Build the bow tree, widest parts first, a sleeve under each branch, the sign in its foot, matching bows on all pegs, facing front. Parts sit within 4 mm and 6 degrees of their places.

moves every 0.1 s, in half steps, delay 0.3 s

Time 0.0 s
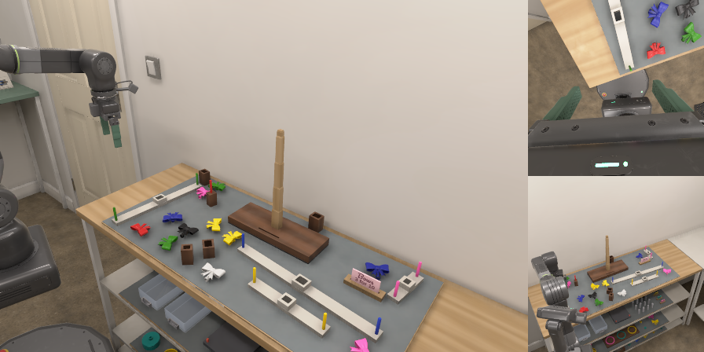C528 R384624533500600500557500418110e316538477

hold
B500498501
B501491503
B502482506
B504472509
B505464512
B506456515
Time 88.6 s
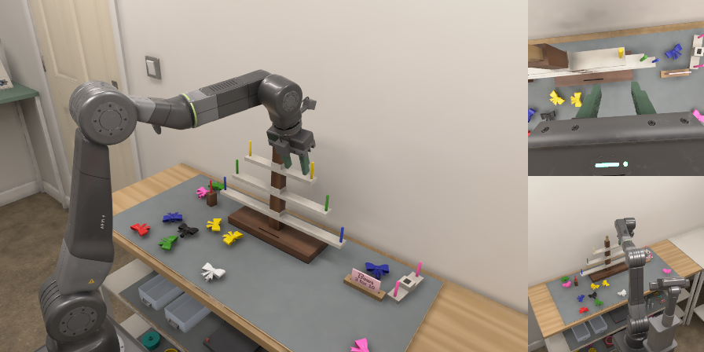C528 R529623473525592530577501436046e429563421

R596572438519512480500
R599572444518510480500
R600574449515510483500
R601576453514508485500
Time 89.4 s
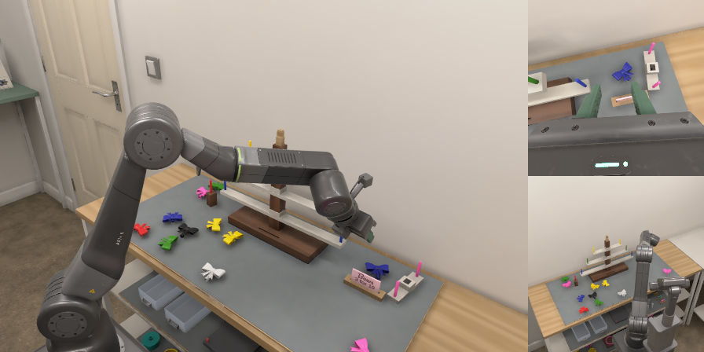C528 R571655447550574546567500426046e459576416

R562574485
R541562492
R522542495
R509526498
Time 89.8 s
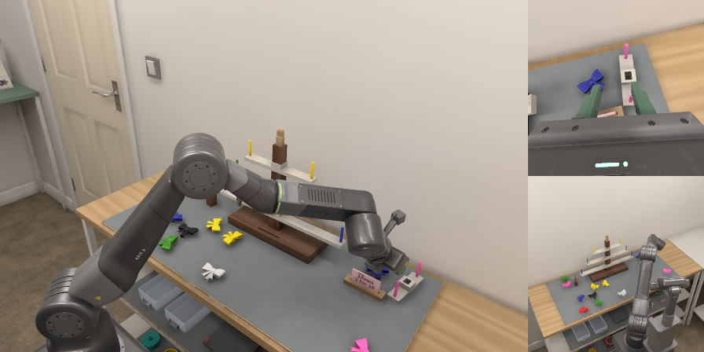C528 R589670441552572546566500425046e473587415

R502510500
hold
hold
hold
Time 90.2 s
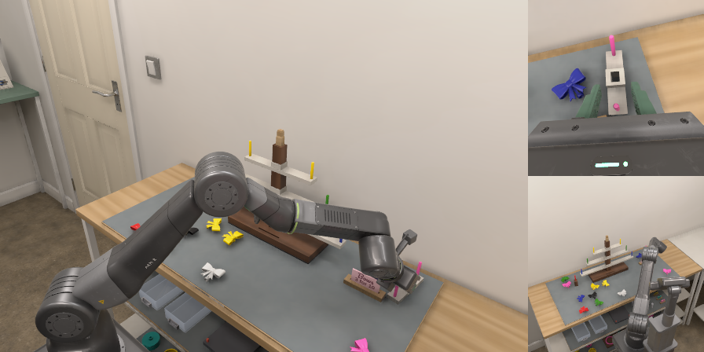C528 R595681440552572546566500425046e481595415

hold
hold
R498498501
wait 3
R506508508
R515520516500498500500
R521530522
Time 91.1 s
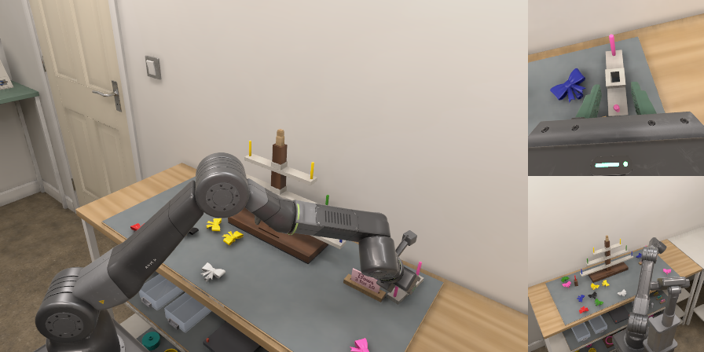C528 R595681440552572546566500425046e481595415

R521528522
R514522518
R508514510
hold
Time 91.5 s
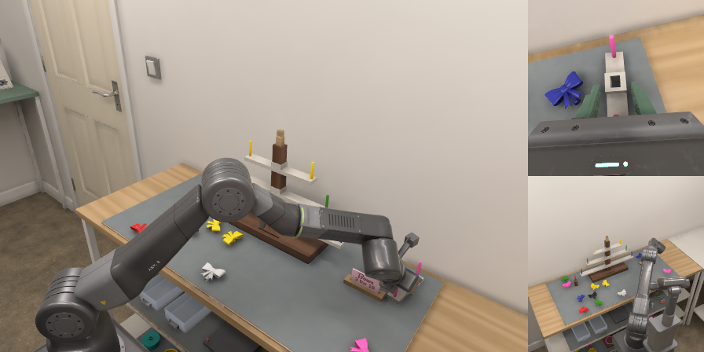C528 R598685443551572546567500426046e484600417

hold
hold
R498498501500500500480
hold
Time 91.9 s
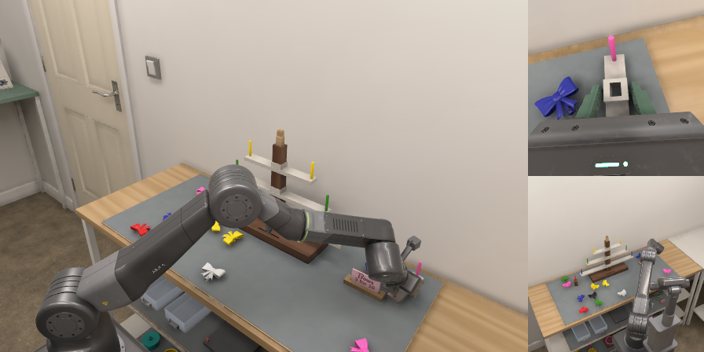C528 R601689446551572546567500426046e487604418

hold
hold
hold
hold
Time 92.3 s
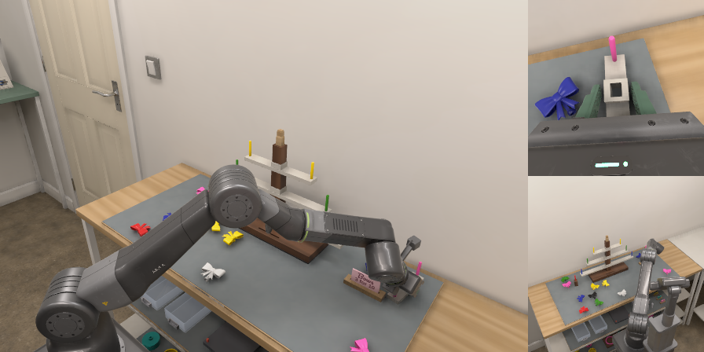C528 R601689446551572546567500426038e487604418

R498490500
R498476500
R493452502500502498500
R486428507500504498500
R476404514500508500500
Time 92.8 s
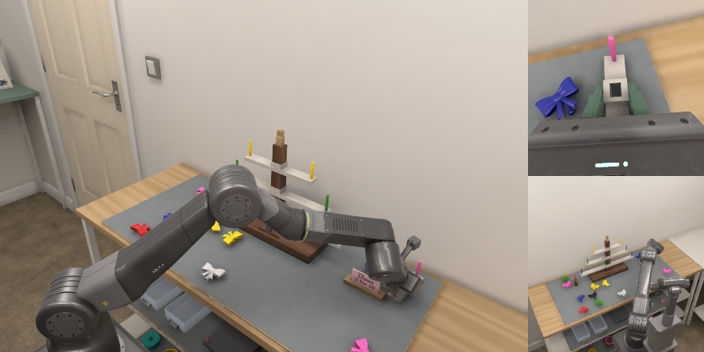C528 R601688446551572546567500426034e486603418

R465390524500514500500
R454384534500520500500
R449384537500526500500
R445388538500530500500
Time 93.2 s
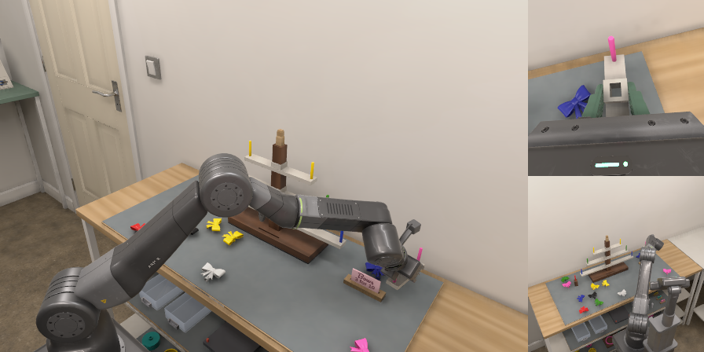C528 R598672448554572544564500423034e477592420

R445396538500532500500
R443402539500532500500
R443408539500534500500
R441412539500536500500
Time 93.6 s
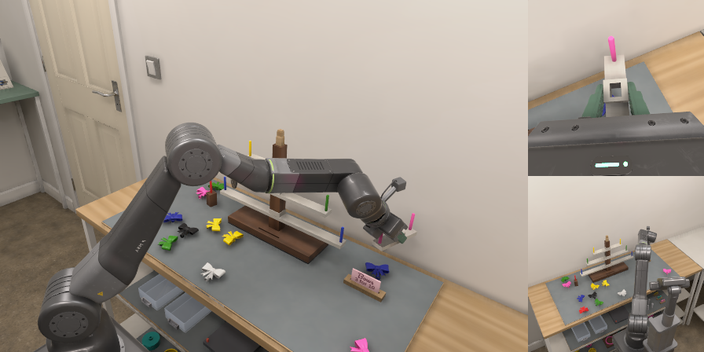C528 R587648456561572533547500412034e460578425

R438414540500538500500
R433414545500540500500
R426412549500542500500
R418412554500546498500
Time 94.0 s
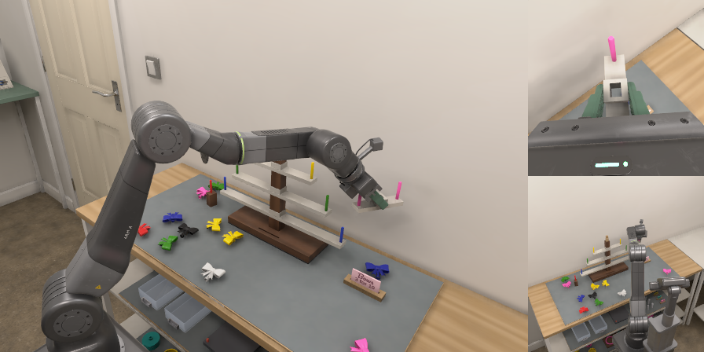C528 R575629464567572516524500403034e447571429

R414418555500546500500
R409424557500546500500
R406432561500546500500
R401442566500546500500
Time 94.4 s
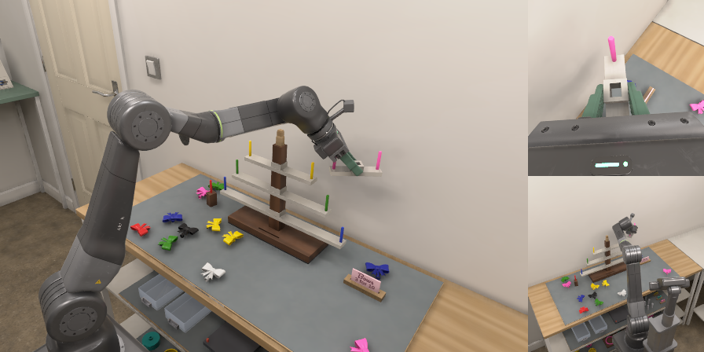C528 R559611475569572494492500400034e437569435

R398454567500544500500
R399470565500538500500
R406484563500532502500
R418498554500526502500
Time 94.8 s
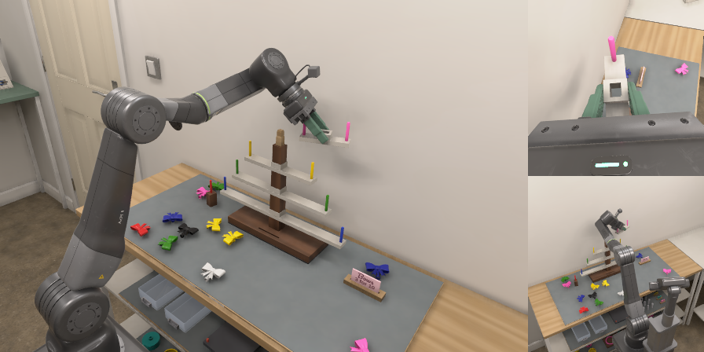C528 R541598486565572475463500407034e434571443

R435512543500520502500
R456518528500512502500
R476520514500506502500
R491516504
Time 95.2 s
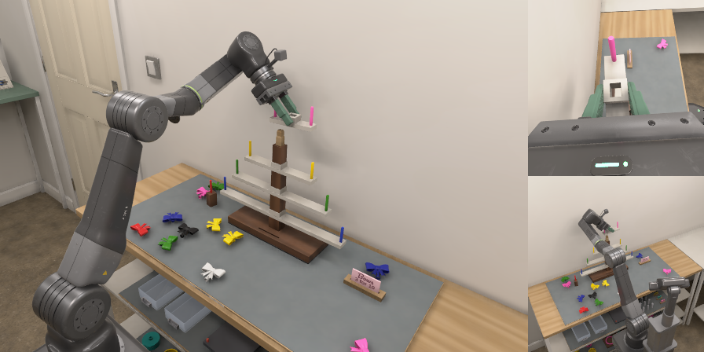C528 R522594500557572460442500419034e432576456

R498508500502502500500
hold
hold
hold
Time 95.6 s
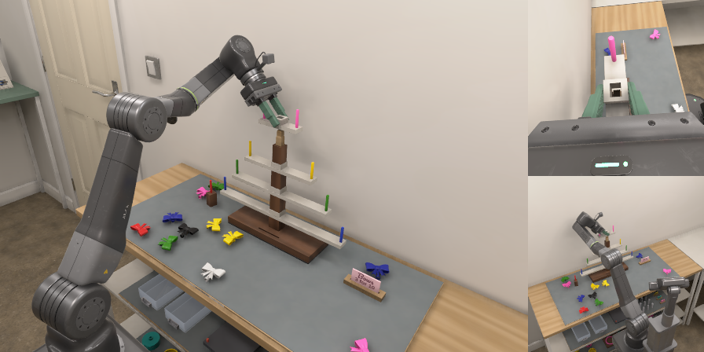C528 R515598504554572456437499422034e431578459

hold
R501498496
hold
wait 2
R499500496500498500500
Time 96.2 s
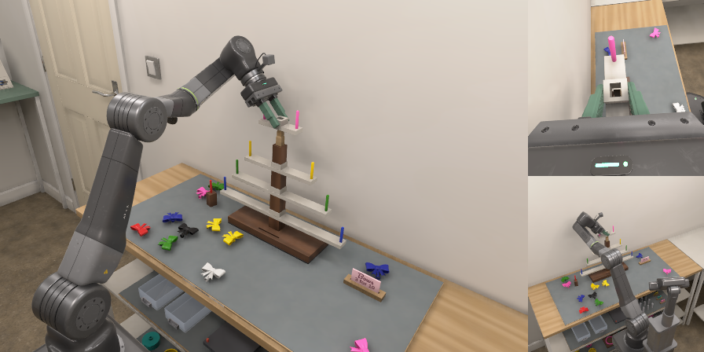C528 R516598504554572456437500423034e431578459

R501502494
R501506494500498500500
R500514498
R498522500
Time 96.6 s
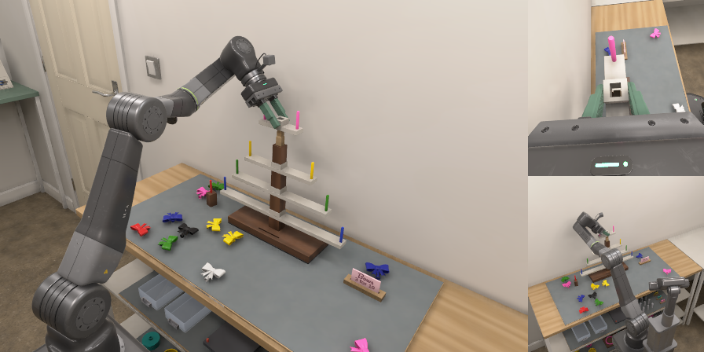C528 R516598504554572456437500422034e430577459

R498528500
R499532498
R499534498
R499528498
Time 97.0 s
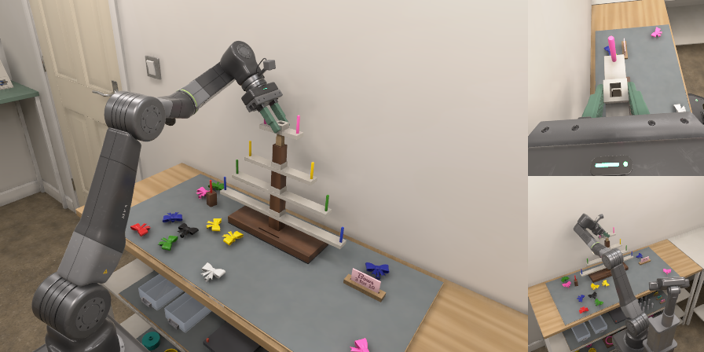C528 R516603504554572456438500422034e430576458

R499522498
R499514498
R499508498
hold
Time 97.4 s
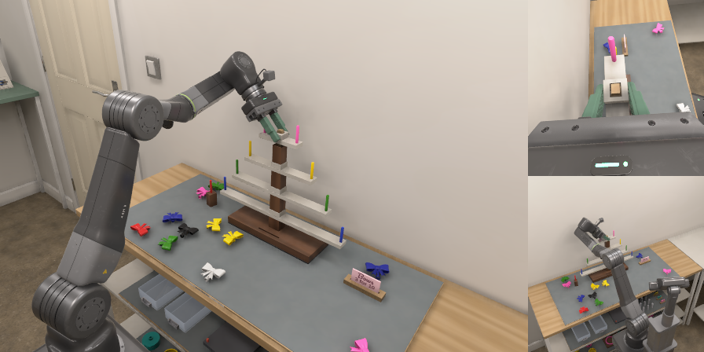C528 R516609504554572457438500422034e429576457

R499500498
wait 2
R499498498500500500510
R499498498500500500508
hold
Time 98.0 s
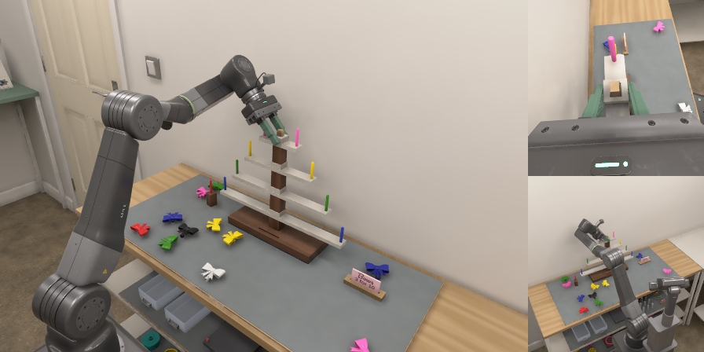C528 R516611504554572457438500422034e429575456

hold
hold
hold
hold
hold
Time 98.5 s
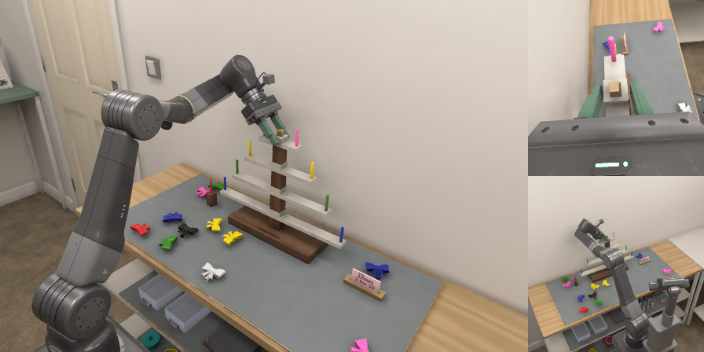C528 R516611503554572457438500422042e429575456

R493490504
R483478512
R472466520
R465464526
R452480533
R442504541
R431536551502500500500
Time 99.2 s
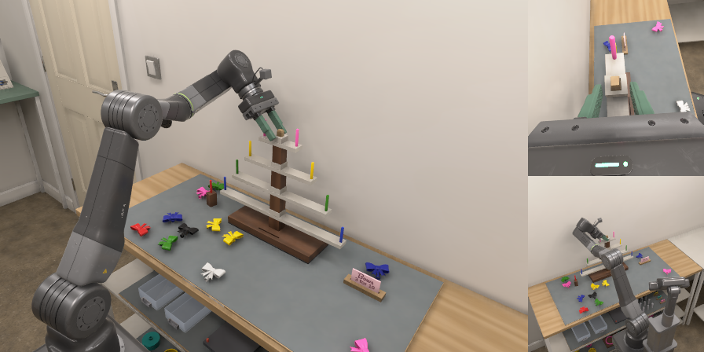C528 R513607506554572457438500422042e428576458

R426562558503502503500
R421582558508506508500
R421592558513510514500
R422598555520516519500
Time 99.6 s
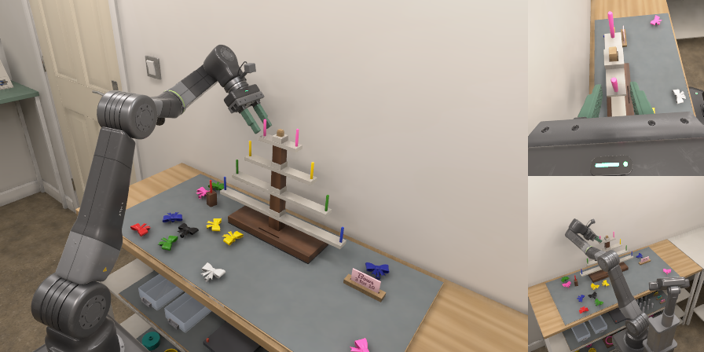C528 R499609517554572457438500422042e422578464

R425602553523518522500
R427602552525518525500
R427602552525518525500
R430602550522516520500
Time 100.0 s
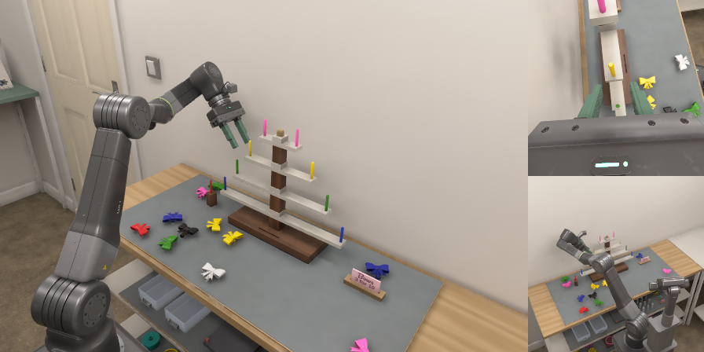C528 R482629529542582461431501428042e418582470

R434602549515512514500
R440598543510506509500
R449592537505502505500
R460578527
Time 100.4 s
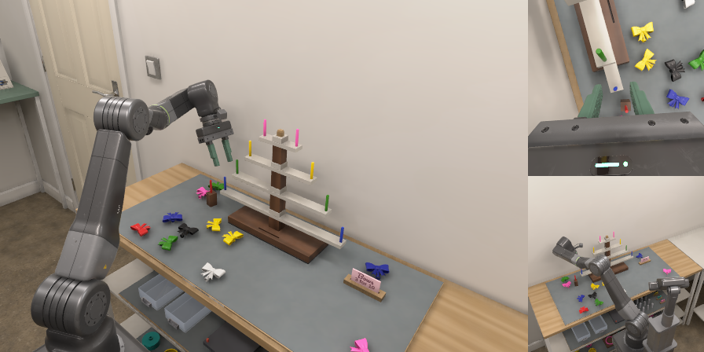C528 R467652541524592471422501437042e416586475

R473564518
R485542509
R494526500
R499510498
